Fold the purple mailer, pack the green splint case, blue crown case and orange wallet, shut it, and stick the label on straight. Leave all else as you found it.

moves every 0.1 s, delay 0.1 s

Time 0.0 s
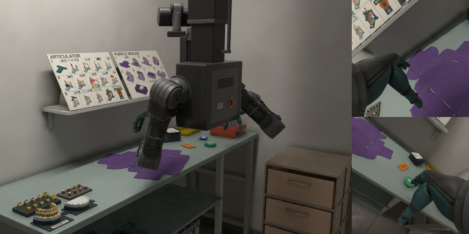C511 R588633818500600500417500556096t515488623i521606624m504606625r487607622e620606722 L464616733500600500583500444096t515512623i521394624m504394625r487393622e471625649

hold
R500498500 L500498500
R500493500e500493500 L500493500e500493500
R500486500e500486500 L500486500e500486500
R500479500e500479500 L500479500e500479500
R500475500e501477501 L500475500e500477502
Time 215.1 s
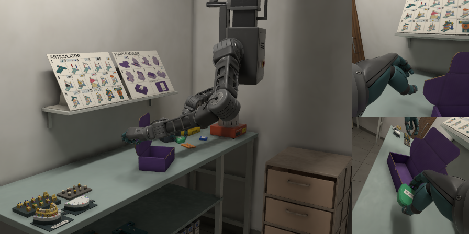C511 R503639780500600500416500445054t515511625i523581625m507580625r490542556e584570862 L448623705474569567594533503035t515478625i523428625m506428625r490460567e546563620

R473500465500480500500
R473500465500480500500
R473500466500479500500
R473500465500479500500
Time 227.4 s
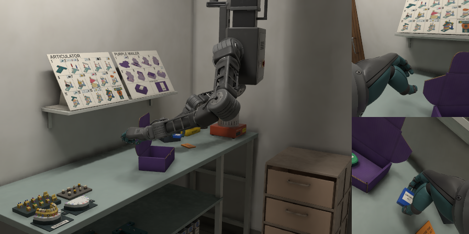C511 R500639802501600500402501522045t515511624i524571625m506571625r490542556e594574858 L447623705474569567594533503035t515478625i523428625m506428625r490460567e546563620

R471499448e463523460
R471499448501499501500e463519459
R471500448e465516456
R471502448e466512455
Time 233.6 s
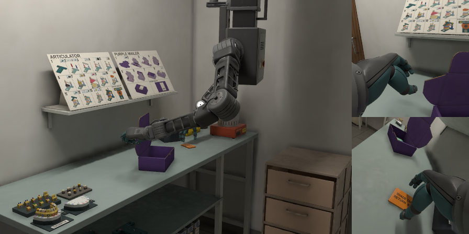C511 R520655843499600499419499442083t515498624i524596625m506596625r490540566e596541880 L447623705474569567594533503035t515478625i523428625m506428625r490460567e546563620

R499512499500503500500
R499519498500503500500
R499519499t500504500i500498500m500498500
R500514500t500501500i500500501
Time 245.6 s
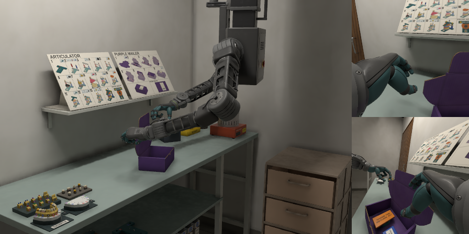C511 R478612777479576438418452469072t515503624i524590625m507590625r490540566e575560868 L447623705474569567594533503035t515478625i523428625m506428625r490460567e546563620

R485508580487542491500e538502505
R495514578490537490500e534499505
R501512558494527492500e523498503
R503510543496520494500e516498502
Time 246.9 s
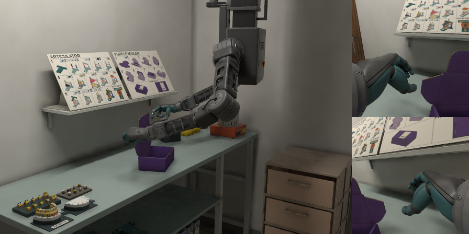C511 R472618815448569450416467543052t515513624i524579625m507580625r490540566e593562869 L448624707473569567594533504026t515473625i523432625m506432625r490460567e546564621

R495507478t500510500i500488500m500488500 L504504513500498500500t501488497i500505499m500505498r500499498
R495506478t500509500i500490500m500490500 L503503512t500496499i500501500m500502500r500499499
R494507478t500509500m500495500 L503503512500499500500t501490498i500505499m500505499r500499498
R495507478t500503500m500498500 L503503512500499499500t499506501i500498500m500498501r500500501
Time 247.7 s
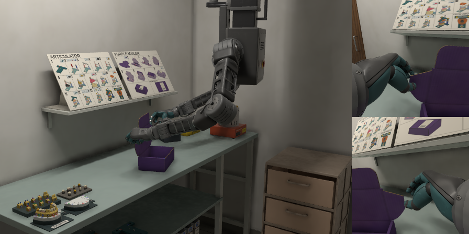C511 R467624798448570450416468544022t515528624i523565625m507565625r490540566e584571861 L450627717471570566594532508022t515471624i523435626m506434625r490459566e544568625

R494507479i500501500m500501500 L503503512500498500500e498507507
R495506480 L503503511
R497504487 L502502507
R499501495500500499500
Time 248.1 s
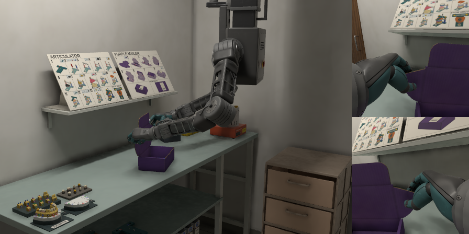C511 R465626789448570450416468544022t515528624i523566625m506566625r490540566e581575856 L451628722469570565594532510022t515472625i523435626m506434625r490459566e543571627

hold
R500500501
hold
hold
Rt500505500i500495500m500495500 Lt500494500i500506500m500504501
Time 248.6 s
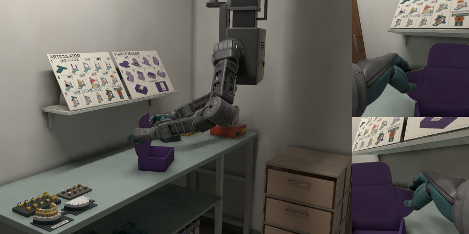C511 R465626789449570451416469544022t515528624i523566625m506566625r490540566e580575855 L452628722469570565594532510022t515472625i523435626m506434625r490459566e543571628

hold
Rt500505500i500495500m500495500 Lt500494500i500507500m500505500
Rt500505500i500495500m500495500 Lt500495500i500507500m500506500
Rt500504500i500495500m500495500 Lt500495500i500507500m500506500
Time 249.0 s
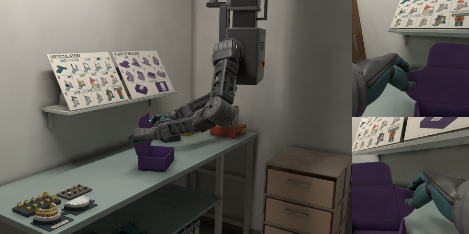C511 R465626789449570450416469544012t516533625i523561625m506560625r490540566e580575855 L452628722469570565594532510011t515466625i524441626m506439626r490459566e543571628

Rt499505500i500495500m500495500 Lt500495500i500507500m500506500
Rt499505500i500495500m500495500 Lt500499499i500502499m500506499
Rt500505500i500495500m500495500 Lt500499499m500506499
R500500500t500501500i500497500m500499500 L500501501t501491497i499507497m500502498r500500499
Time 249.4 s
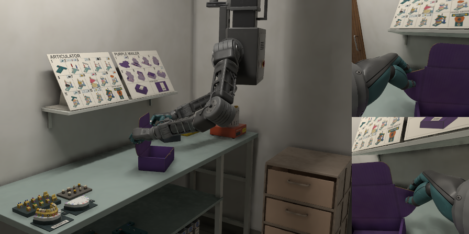C511 R465626789449570450416469544002t515538625i524555626m506555626r490540566e580575855 L452628722469570565594532510004t515465625i524446626m506446625r490459566e543571627

Rt501508497i499497498m500497498r500500499 Lt501484496i498508498m500503498r500500497
Rt501515494i498494497m499495497r500500497 Lt502480493i498510497m500505496
Rt502519492i498493496m499493496 Li497510496r500500497
Rt502516494i499492497r500500497 Li497510496m499506497r500500497
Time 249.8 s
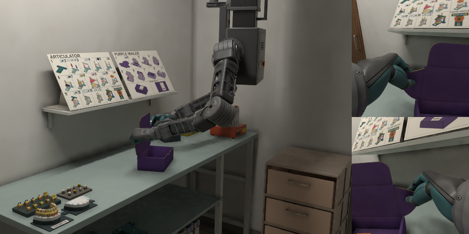C511 R465626789449570450415469544000t515540624i523554625m506554625r490540564e580575855 L452628722470570565594532510000t515462624i524448626m507447624r490459564e543571627

Rt502516494i499491497m499491496r500500497
R500500500501502501500 L500500500500498501500t502483494r500500497
R502500499501508502500r500500497 L502500500500492503500
R505500497502515504500 L505501500499486505500i498510496r500499497
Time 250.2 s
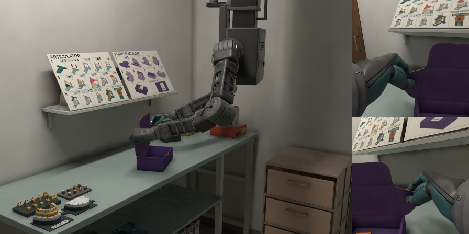C511 R465626789447570452417468545000t515540624i524553625m505554625r490540561e580576855 L452628722468570564594532512000t515462624i523448626m506447624r490459560e543571628

R508500496502519505500r500501497 L508502500499482505500
R507500495502520506500 L508501501500481506500e530524528
R505500496502520505500 L507501502500480506500r500499498e528523531
R505500495502520505500i498493497m500491495r500501498 L507501502500480505500
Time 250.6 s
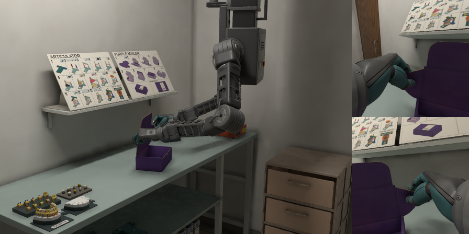C511 R467627788433567469433462563000t514540624i524553625m505555626r490541557e584583846 L454628722449567554586539533000t515462624i524449625m506447625r490458558e554580636

R506500494501520503500 L508501503500481501500
R506500494499520501500 L508500503501482497500
R506499493496518496500m500489494r500501500 L508500504503484492500
R506499493492515491500 L508500504504486488500
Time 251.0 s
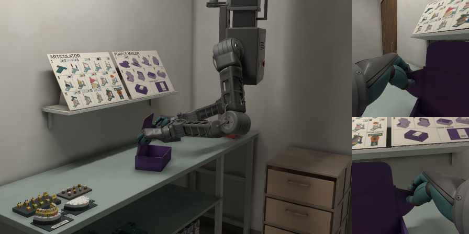C511 R469627787425565488453460579000t514540624i524552625m506556627r490542556e585590833 L456628722437567540575537554000t515462624i524449625m506446625r490458556e562587648

R506499492489513489500 L509500504506488486500
R505499491488512489500t504516494m498487493 L509500505508489486500t502484494m500509495r500499499
R505500490486511491500 L509501506511490487500
R505501490484510493500 L508502507513491488500e505504514
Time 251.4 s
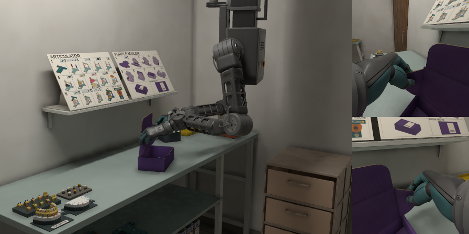C511 R472627785433574492464478591000t513541624i524552625m506556626r490543556e585593823 L460628723444575536570518570000t515460624i524448626m506446625r490457556e566590656

R505501491482510495500 L509502507514491489500e505504513
R505501490482510496500 L509503506514490490500t501485494i497511495m499507497e507504514
R505502490483510498500 L509504507514489492500e509503517
R505502490483512500500 L509505507514488494500e505502512
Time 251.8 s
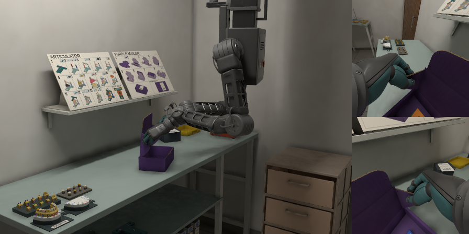C511 R475627782437576484478502597000t514540624i524552625m505554625r490543556e586595816 L463629725449575543560495580000t515461624i524448625m507447624r490457555e569592662

R504502490484513502500 L508505507514487496500e501501506
R504503489485514504500 L508506507514487497500e498501502
R506505489485513505500t505517493m500491495 L510508507515487499500i497510496m499505498e501499499
R509508489485512507500 L514512507516489501500e509498499
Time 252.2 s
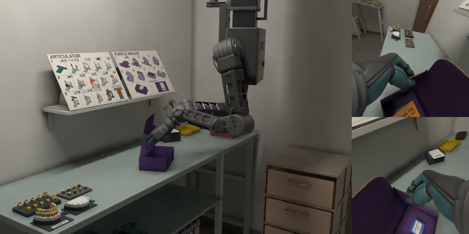C511 R476629778431570481496522597000t514540624i524553625m505554625r490543556e589596809 L466629727445569547544476587000t515462624i524449625m507448624r490457555e570592665

R514514489486509510500 L520520504516492503500e520495496
R519522489488506512500 L524528502515495506500e526492493
R522531491495500512500 L524535499508500508500m499509496e522491490
R520535494504495509500 L520537497498505509500e514493492
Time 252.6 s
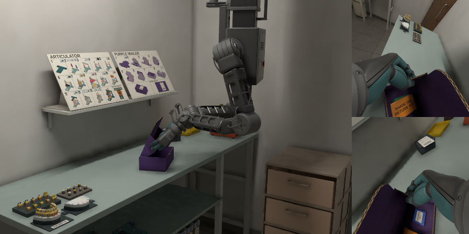C511 R482634775419556481504537593000t514540624i524553625m506556626r490543556e596596805 L472636727434555552536463586001t513461624i524448626m507443626r490457555e577591664

R512525498512494503500t505516494m499487494 L512526497489506507500t505485495m499512494e505498497
R505512500515496498500 L505513498485504504500e499501502
R501503499511498497500 L501504499490502501500
L501502499496502500500m499507496
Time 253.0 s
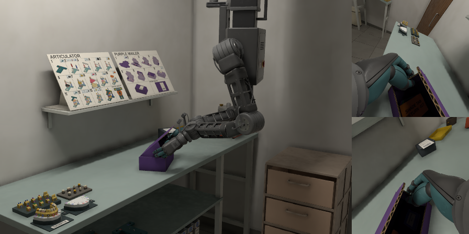C511 R486642775418556487499521598000t516540624i524553625m506554625r490543556e600596807 L476643726431556546542479588000t515462624i524448626m507447624r490457555e581589664

R500502498
hold
L500502500500501499500
hold
